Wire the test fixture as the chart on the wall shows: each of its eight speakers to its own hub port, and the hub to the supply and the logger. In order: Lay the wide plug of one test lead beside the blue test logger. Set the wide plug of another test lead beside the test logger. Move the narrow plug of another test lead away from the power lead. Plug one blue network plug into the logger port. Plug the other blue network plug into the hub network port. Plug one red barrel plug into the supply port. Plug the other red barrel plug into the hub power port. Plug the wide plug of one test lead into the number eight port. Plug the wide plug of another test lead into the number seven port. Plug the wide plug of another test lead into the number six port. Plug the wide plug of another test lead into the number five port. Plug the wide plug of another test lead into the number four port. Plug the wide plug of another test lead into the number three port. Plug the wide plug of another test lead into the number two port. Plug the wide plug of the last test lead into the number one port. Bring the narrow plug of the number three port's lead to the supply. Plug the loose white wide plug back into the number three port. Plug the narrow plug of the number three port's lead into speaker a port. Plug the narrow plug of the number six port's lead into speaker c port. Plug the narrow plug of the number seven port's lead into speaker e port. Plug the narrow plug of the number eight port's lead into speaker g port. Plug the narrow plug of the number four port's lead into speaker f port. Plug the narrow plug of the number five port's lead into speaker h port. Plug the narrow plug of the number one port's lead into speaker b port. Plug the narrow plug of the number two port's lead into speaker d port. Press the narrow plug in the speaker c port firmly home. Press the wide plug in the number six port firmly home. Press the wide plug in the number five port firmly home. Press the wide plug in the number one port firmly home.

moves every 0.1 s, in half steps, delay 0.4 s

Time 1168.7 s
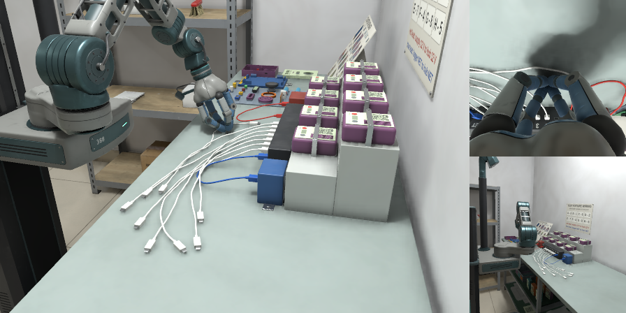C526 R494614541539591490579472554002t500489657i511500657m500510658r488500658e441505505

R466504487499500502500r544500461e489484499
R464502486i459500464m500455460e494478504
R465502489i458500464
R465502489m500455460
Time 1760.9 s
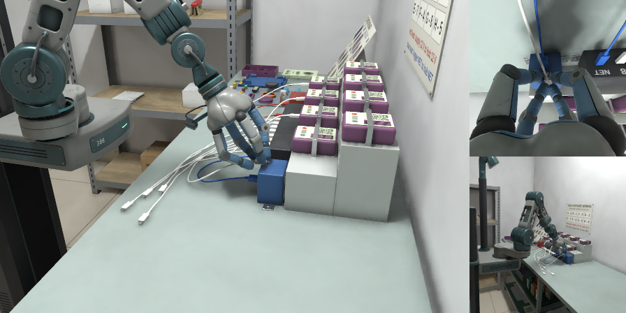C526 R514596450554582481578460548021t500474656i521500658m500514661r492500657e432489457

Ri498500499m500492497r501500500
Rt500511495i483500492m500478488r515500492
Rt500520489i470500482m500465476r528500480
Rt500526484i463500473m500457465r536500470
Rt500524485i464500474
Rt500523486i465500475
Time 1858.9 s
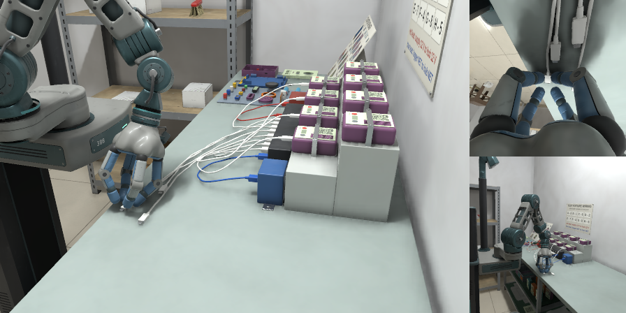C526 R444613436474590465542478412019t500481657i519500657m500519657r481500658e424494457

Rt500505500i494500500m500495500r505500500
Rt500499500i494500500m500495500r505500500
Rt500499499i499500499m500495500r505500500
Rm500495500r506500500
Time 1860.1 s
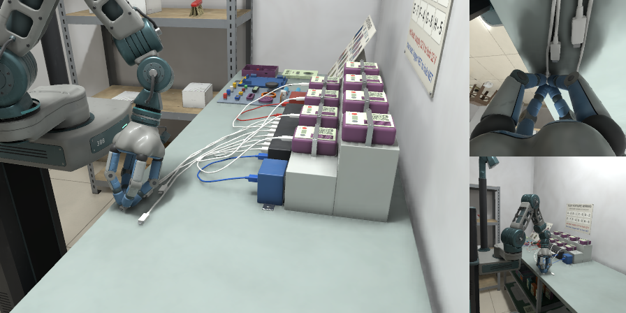C526 R444613436474590465542478412008t500484658i512500658m500511658r491500658e423494457

hold
R500498500i486500492
R500494500
R500482500t500508496i488500493m500489494r511500494
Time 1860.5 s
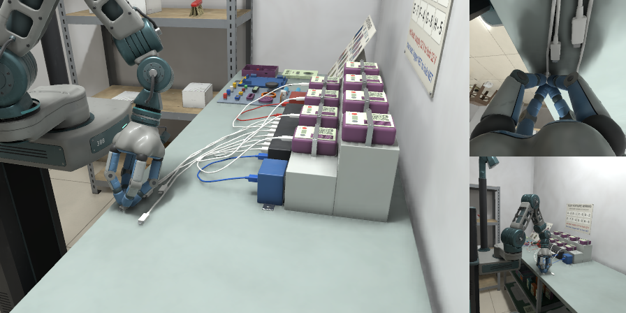C526 R444613436474590465542478412008t500484658i512500658m500511658r491500658e423494457

R500472500500498500500t500506497i492500496m500493496r507500496
R506464501500494500500t500505498i493500497m500494497r506500497
R513458500501488498500
R525460499501478498500t500506497i493500496m500493496r507500496
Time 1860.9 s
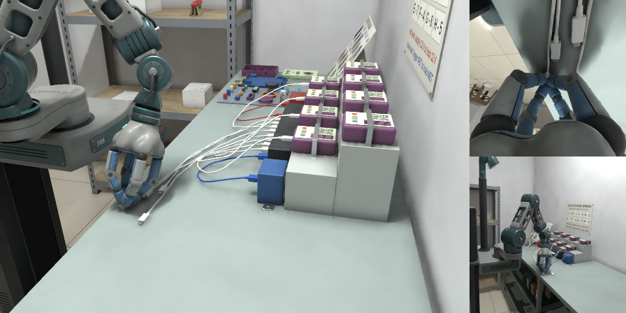C526 R444611436474590465542478412008t500483658i511500658m500511658r491500658e422493456

R534466499499470497500i491500495m500491495r508500495
R540472500500464496500i493500496m500493496r507500496
R542474501501462494500
R540474500502462496500
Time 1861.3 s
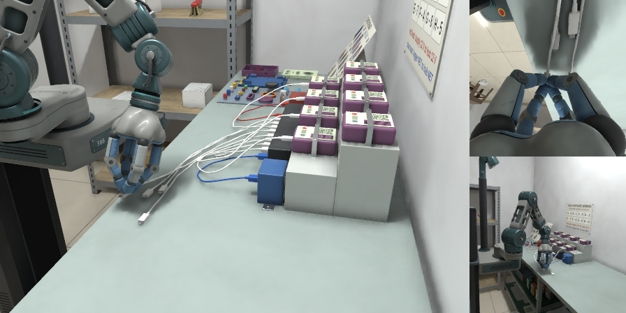C526 R447603436478591464550478416009t500483658i511500658m500511658r491500658e416489455

R543472499502462496500i491500495m500491496r508500496
R543472499503462495500i492500496m500493496r507500496
R541474499503462495500i491500496m500491496r508500496
R541474499502462496500t500507497i490500495m500490495r509500495
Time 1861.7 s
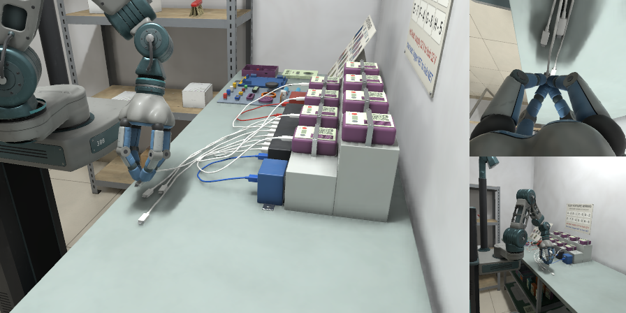C526 R455598436490591461568477430009t500483658i511500658m500511658r491500658e414487455

R543474499503462495500t500508496i489500494m500489494r510500494
R543474499503462495500t500509496i488500494m500488494r512500494
R540476500504462497500t500510495i487500492m500487493r513500493
R536480509504462500500
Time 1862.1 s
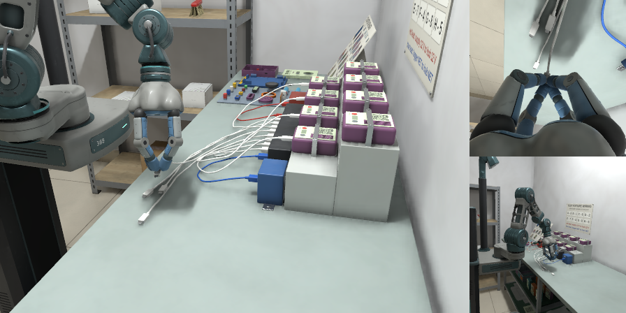C526 R465591435505592462586476454009t500483658i511500658m500511658r491500658e409485453

R530484515504462500500
R525488522506462501500i487500493
R522492527505462503500
R520494531504462505500
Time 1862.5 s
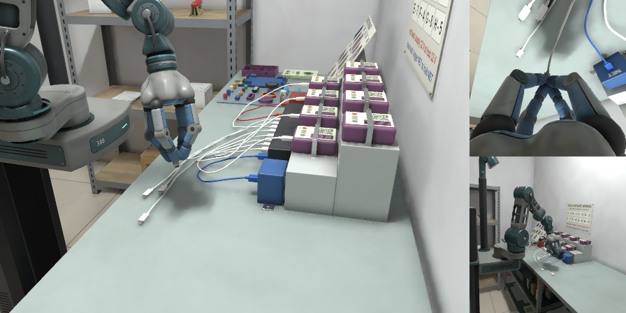C526 R474586436517593468595476479009t500483658i510500657m500511658r492500657e406484451

R519496532506462505500
R519496532506462505500
R521494529505464507500t500509496i489500494m500489494r510500494
R526490529504464506500t500508496i490500495m500490495r509500495
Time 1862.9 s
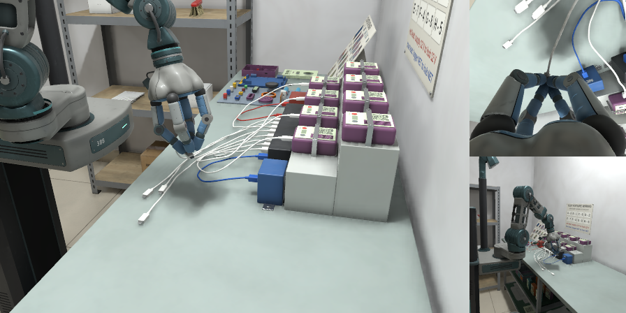C526 R479584441523594476597477503009t500483658i510500657m500511658r492500657e405484450

R532484525504466506500t500509496i489500494m500489494r510500494
R544472516505474507500i488500493m500487493r512500493
R559466508504480509500t500510495i487500493
R576482501503484508500t500508496i491500495m500490495r509500495
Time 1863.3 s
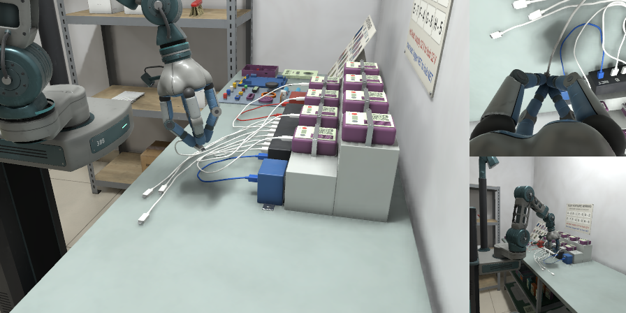C526 R484583449523596487593482532009t500483658i510500657m500511658r492500657e407484450

R583506495503488508500i490500495m500489495r510500495
R576536492503492508500t500509496i488500494m500488494r511500494e592534500
R564556493503492508500i490500494m500489494r510500494
R551560492i488500494m500488494r511500494
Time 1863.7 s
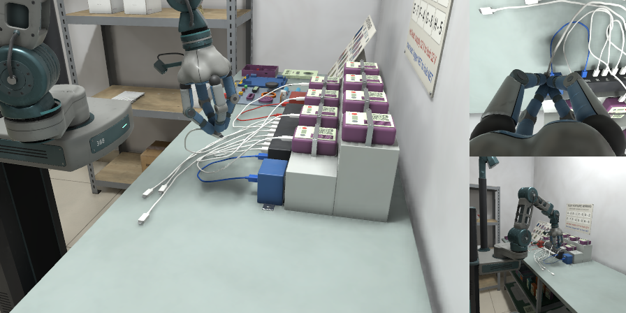C526 R496578451519598494587486547009t500483658i510500657m500511658r492500657e418485450

R542552492500498500500t500510495i487500493m500487493r512500493
R528540494
R515528497
R507518499t500509496i489500494m500489494r510500494
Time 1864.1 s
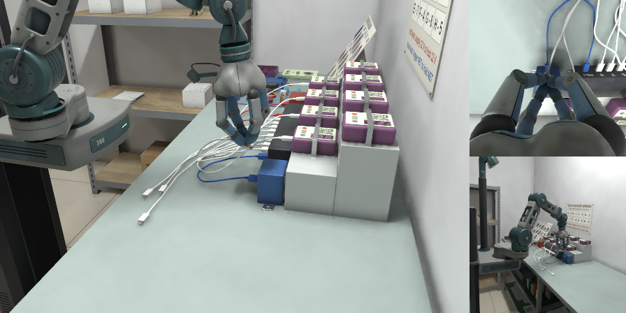C526 R510587450513599496585491551009t500483658i510500657m500511658r492500657e437492450

R503512499500500500500t500506497i493500496m500492496r507500496
R501508498t500506498i494500497m500493497r505500497
R500506500r506500497
R498506499t500507497i492500496m500491495r508500496
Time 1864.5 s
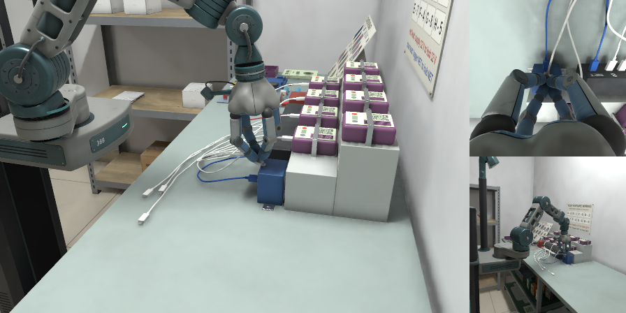C526 R515594449513599496585491551009t500483658i510500657m500511658r492500657e442495450

Ri490500495m500490494
Rt500508496i489500494m500488494r510500495
Rt500509495i488500493m500487493r511500494
Rt500497499i502500500
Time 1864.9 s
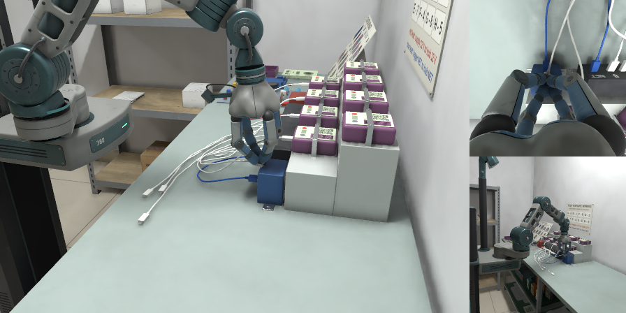C526 R515595449513599496585491552009t500483658i511500658m500512658r492500657e443496450

Rr511500494
Ri502500500
Rt500497499i502500500
Rt500497499i502500500
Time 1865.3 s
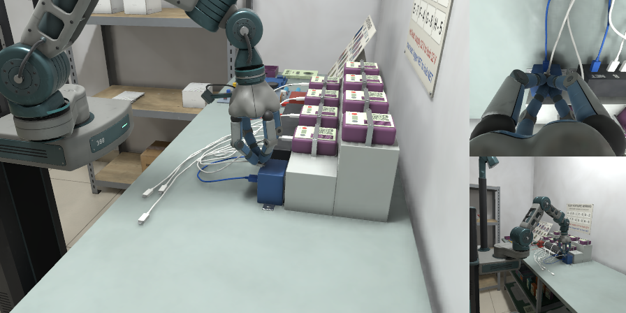C526 R515595449513599496585491552009t500483657i511500658m500511658r492500657e443496450

Rt500496500i502500500
Rt500494501i502500500
Rt500494501i502500500
Ri502500500
Ri502500500
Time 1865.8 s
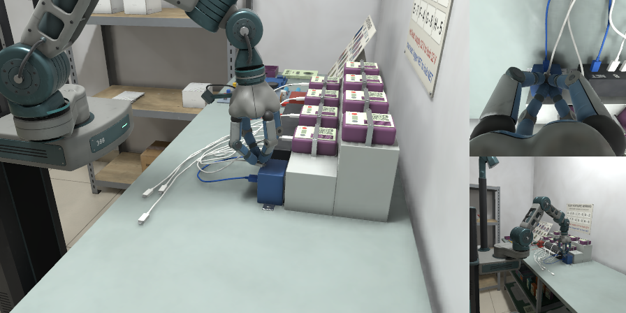C526 R515595449513599496585490552013t500479656i514500658m500511658r493500657e443496450

Ri502500500
Ri502500500
Ri502500500
Ri502500500
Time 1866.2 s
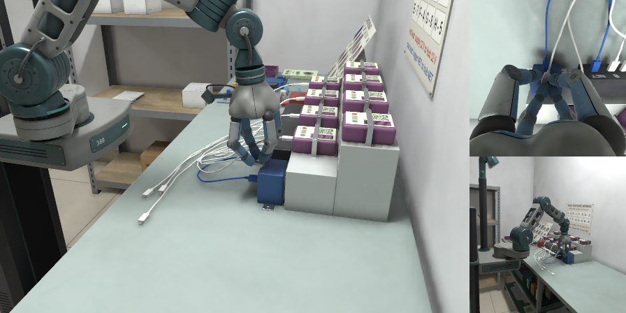C526 R515595449513599496585490552020t500472657i518500658m500511658r493500657e443496450

Ri502500500
Ri502500500
Ri502500500
Ri502500500
Ri502500500
Ri502500500
Ri502500500
Ri502500500
Ri502500499
Ri502500499
Ri502500499
Ri503500500
hold
R498504499500502500500
R498504499500506500500i501500500
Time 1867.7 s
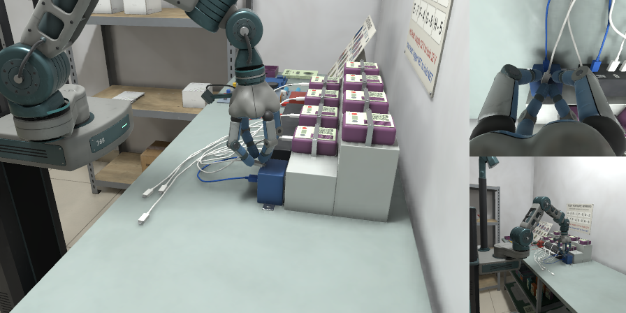C526 R515595449513599496585490552020t500472657i526500657m500511658r493500657e443496450

R497504496500512500500
R496504495501516503500
R496504494501516503500
R496504494500516500500
R496504495500514500500
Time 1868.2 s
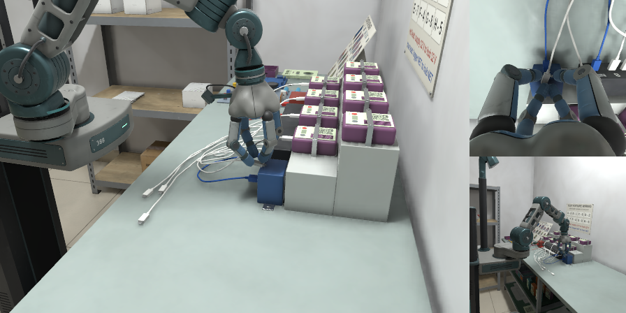C526 R515595449514599496587490549020t500472657i528500657m500511658r493500657e443496450

R496504498500510500500
hold
R498504499
hold
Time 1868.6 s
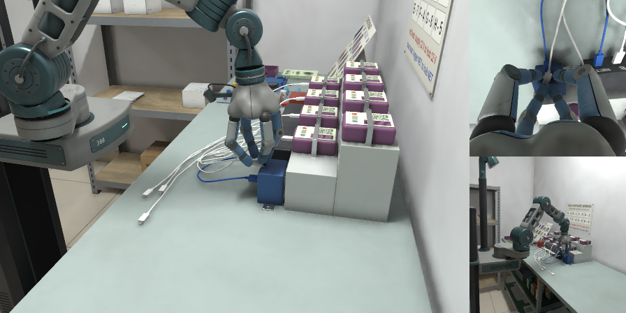C526 R514595448513599494592490538020t500472657i528500657m500511658r493500657e443496451

hold
hold
R497504501499500497500
R497506501496500491500
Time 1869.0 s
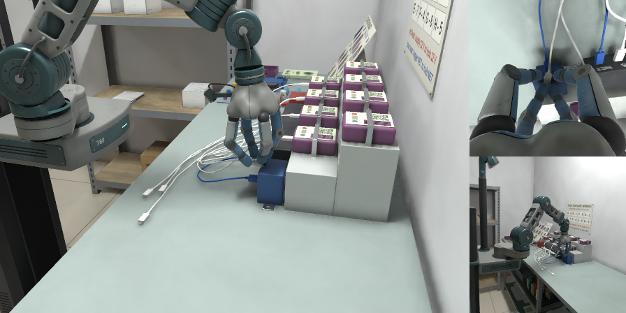C526 R514595447513599494593490536020t500472657i528500657m500511658r493500656e443496451

R495508502491500482500
R495508502489500474500
R494510504486500470500
R495510502485500468500
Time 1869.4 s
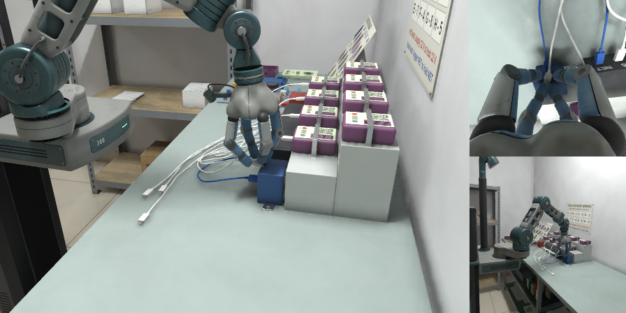C526 R514595447515599493593489536020t500472657i528500657m500511658r493500656e442495451

R495512502487500469500
R496510503488500471500
R496510503490500479500
R496504503494500486500
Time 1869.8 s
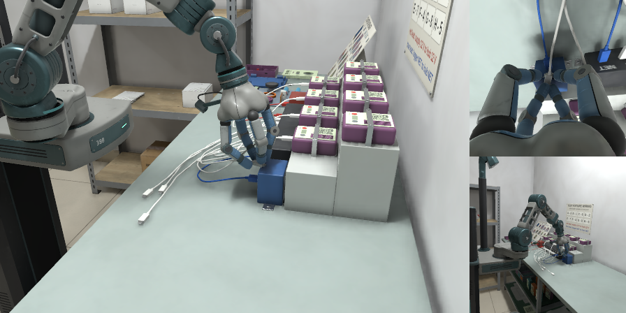C526 R514596447537592483588472538021t500472657i528500657m500511658r493500656e433492454

R499502502497500492500
hold
R500502500
hold
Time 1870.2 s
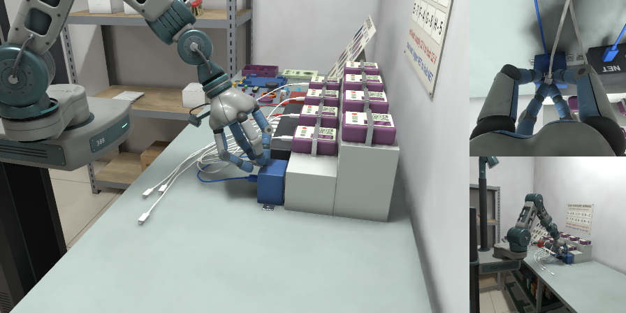C526 R514597448551583477582461541021t500472657i528500657m500511658r493500656e430492457

hold
hold
R500504500
hold
hold
Ri496500500
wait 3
Ri498500500
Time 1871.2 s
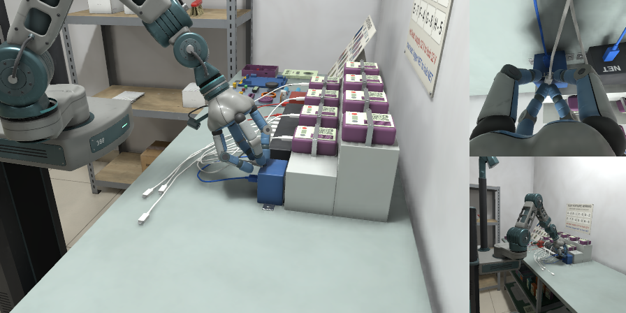C526 R514597448552582476582459541021t500472657i528500657m500511658r493500657e430492457

Ri497500500
hold
Ri497500500
hold
Ri498500499
hold
Ri499500497
Rt500504500i499500500m500499500r502500501
Ri499500500m500501500r501500501
Rt500505500i501500500
Rt500505500i501500500
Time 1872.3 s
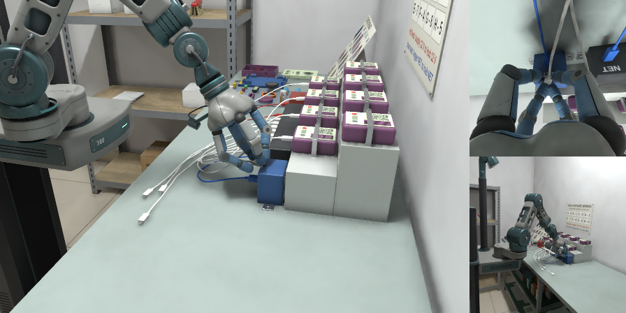C526 R514597448552582477582459541021t500472657i524500658m500511658r493500657e430492457

Rt500505500
Rt500505500
Rt500505500
Rt500500499i498500499m500497498r501500499
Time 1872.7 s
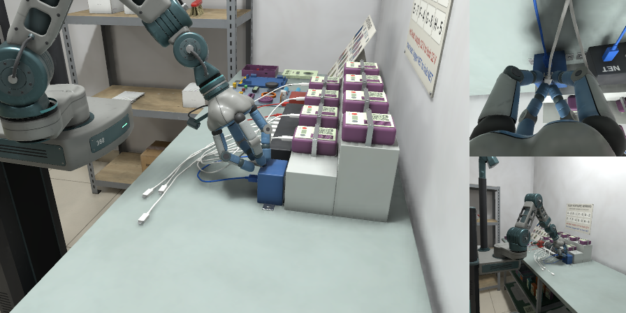C526 R514597448552582476582459541019t500477657i524500657m500514659r493500658e430492457

Rt500511494i481500491m500479488r519500488
Rt500522486i465500478m500464473r534500473
Rt500528481i457500469m500456462r543500461
Ri459500470
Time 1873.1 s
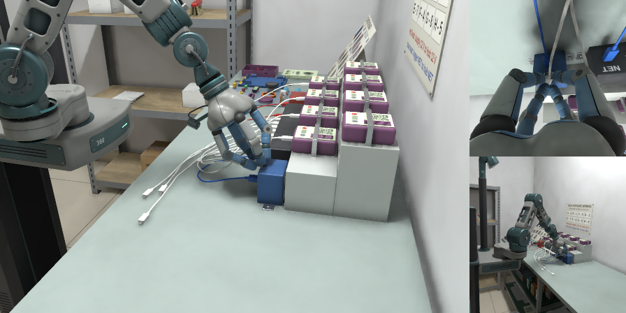C526 R513597448552582476582459541014t500482658i525500658m500514659r493500658e430492457

Ri461500471r541500462
R499504502t500525483
hold
hold
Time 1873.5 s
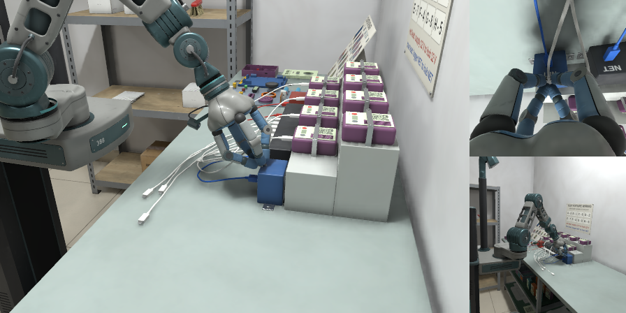C526 R514597447552582476582459541007t500485655i520500655m500510657r495500656e430492457

Rt500524486m500497496r503500496
Rm500508500r492500501
Rm500519507r486500505
Rm500519506r481500507
Rt500520488m500519506r481500507
Ri466500477m500520503r480500505
Rm500520503r480500504
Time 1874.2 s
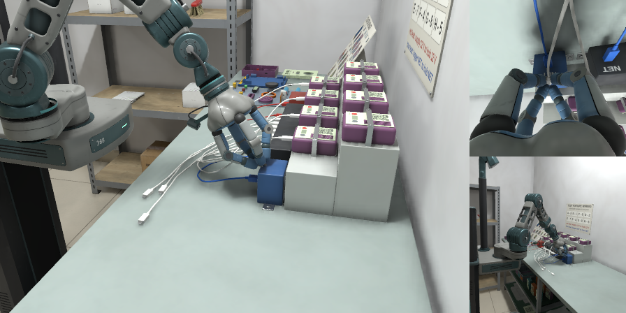C526 R514597448552582476582459541012t500485655i519500655m500516657r491500656e430492457

Rm500520502r480500503
Rm500520500r480500502
Rt500518489m500520499r479500500
Ri465501476m500520497r479500499
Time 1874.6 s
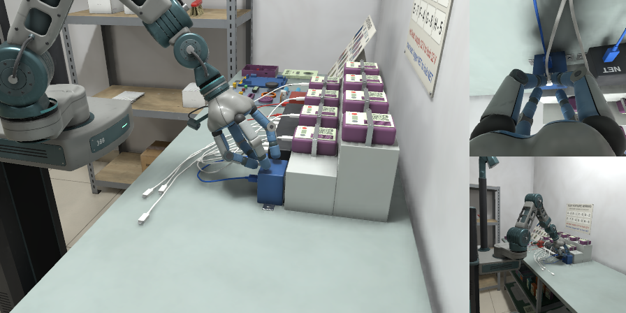C526 R514597448552582477582460541038t500486655i520500656m500544665r464500665e430492457

hold
R500500500
R499498502m500520495r480500495
R496494503r480500495
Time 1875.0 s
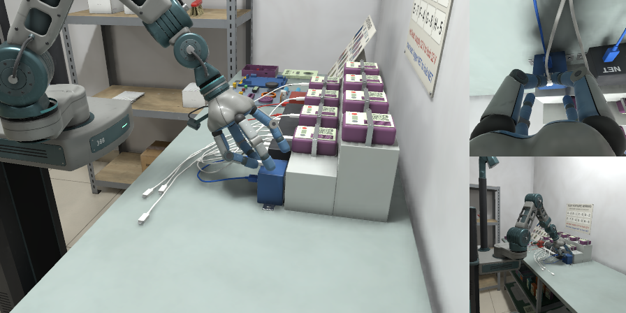C526 R514597448552582477582460541062t500487655i521500656m500568665r439500667e430492457

R488486505m500520495r480500494
R483478507m500520494r482500493
R478464509m500520494r485500493
R475452505t500516490i464500475m500519492r486500493
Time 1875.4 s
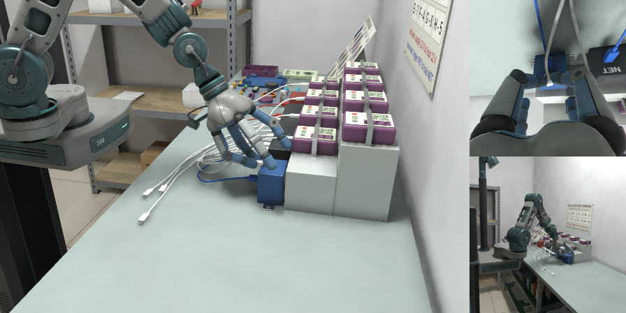C526 R513597448552582476582460540066t500487654i521500656m500572663r424500664e430492457

R477436506
R485424508
R503430517498498499500
R524446528499496497500
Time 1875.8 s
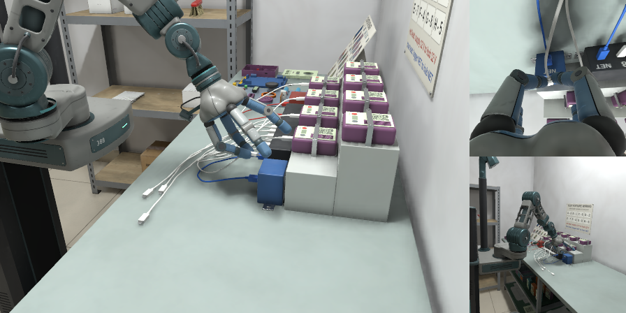C526 R508589449552582477582459541088t500489654i522500656m500596657r400500655e422488456

R551466546497494496500e523508516
R569482558496492494500
R579492565496490494500
R583494565497490492500
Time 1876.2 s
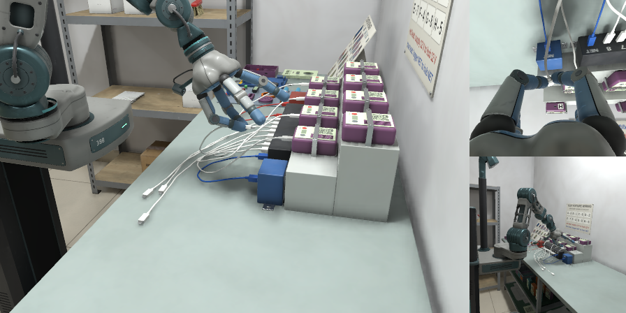C526 R508575453554581477581459542095t500489653i522500657m500603653r396500653e415485454

R583496565497490492500
R580496563497490492500
R576496554497490492500
R568498542499492493500
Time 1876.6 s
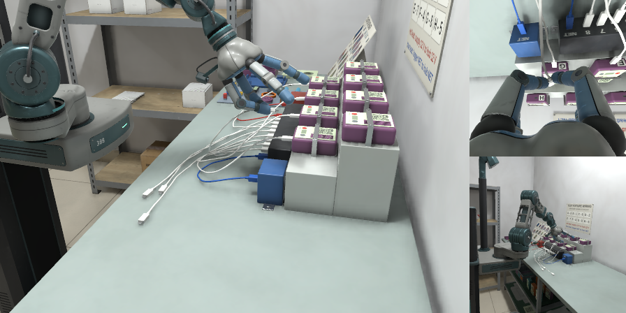C526 R525572466558579479576457548094t500491652i523500657m500603653r396500653e427488461

R549500523
R531502509500498496500
R513500500
hold
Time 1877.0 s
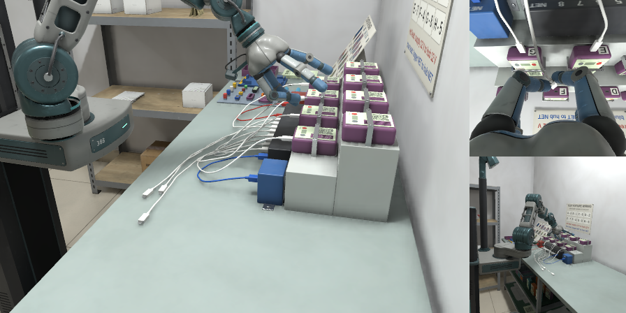C526 R541572478563576482571454554081t500504643i522500657m500603653r396500653e440493468

R500500500
hold
hold
hold
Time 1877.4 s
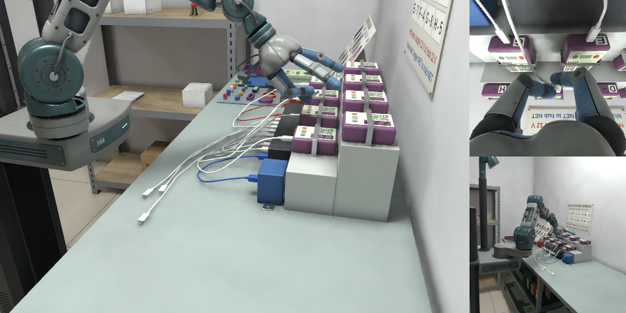C526 R545572479564574482569453554077t500507640i520500656m500603653r396500653e443494469

R488498496501502503500
R473496491500504504500
R454492485502506505500
R438490482503510508500
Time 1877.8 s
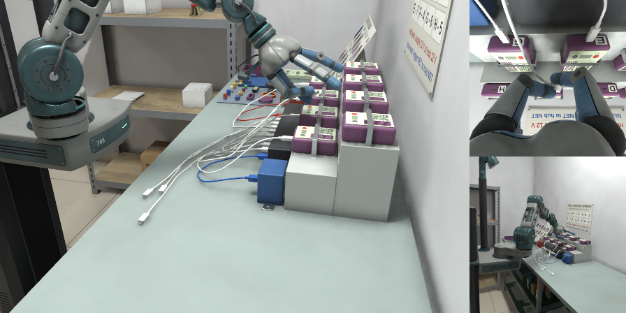C526 R545572479565574483569453554077t500507640i520500656m500603653r396500653e443494469

R426490478503514511500
R423492474503516511500
R424498468505520512500
R430504462507524513500
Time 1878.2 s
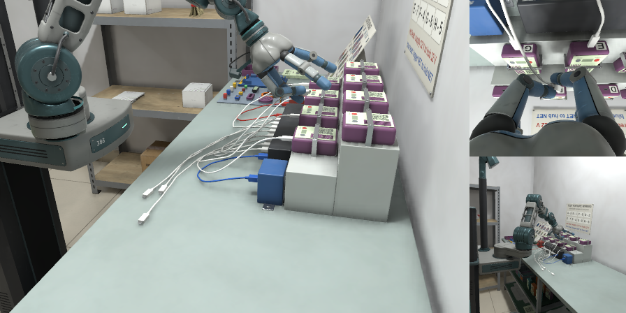C526 R538571477562577481573454552077t500507640i520500656m500603653r396500653e439492467

R435512456508528511500
R440518451508532511500
R441520449510534512500e475502487
R442520450511536510500
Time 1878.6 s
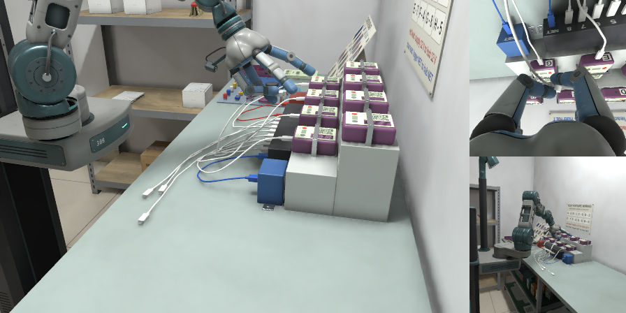C526 R520570469552582476583459538077t500508640i520500656m500603653r396500653e427487462

R441520449511536510500
R442522450512534508500
R448526453512532508500
R451532455512534506500
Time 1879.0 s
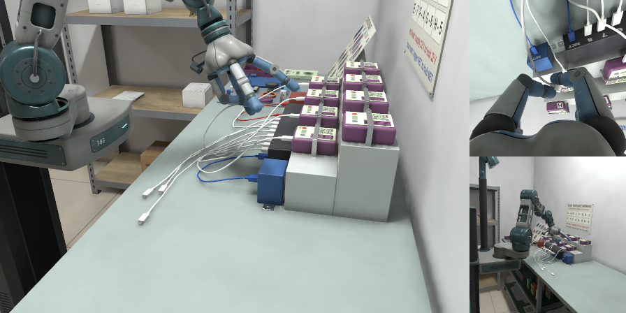C526 R506574459539587471592463513077t500508640i520500656m500603653r396500653e421487459

R460544459511534505500
R467554463511534505500
R471558465512534504500
R472558463513534502500
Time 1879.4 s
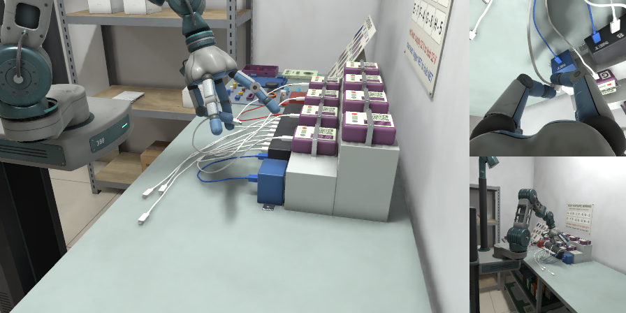C526 R495580449527592470594468486077t500508640i520500656m500603653r396500653e417486456

R473558464513534502500
R474558467513532502500
R479558471509528500500
R481556477507522499500
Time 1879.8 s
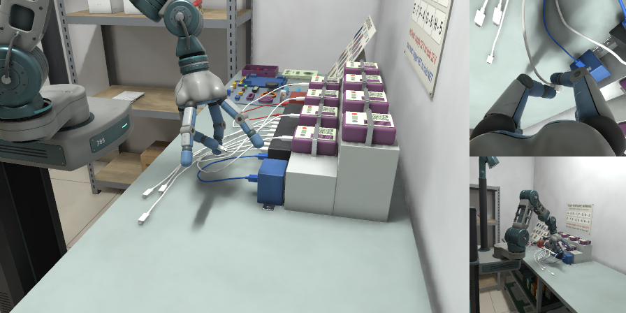C526 R489591442518594472589472464077t500508640i520500656m500603653r396500653e419488454

R487552486505512498500
R492548494503506499500e517522497
R496538498
R500528500
